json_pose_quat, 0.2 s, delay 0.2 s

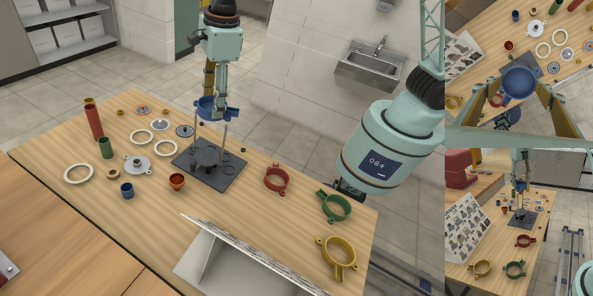R 567 -591 321, 0 0 -100, -63 -78 0, 94. Base. Camera 1136 -244 774, -64 -32 -70, -55 83 11
{"arm": {"position": [0.567, -0.591, 0.321], "rotation": [0.002, -0.943, 0.333, -0.001], "gripper": 0.094}, "base": [0.000, 0.000, 0.000]}

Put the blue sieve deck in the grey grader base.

{"arm": {"position": [0.567, -0.591, 0.305], "rotation": [0.006, -0.942, 0.337, 0.002], "gripper": 0.083}}
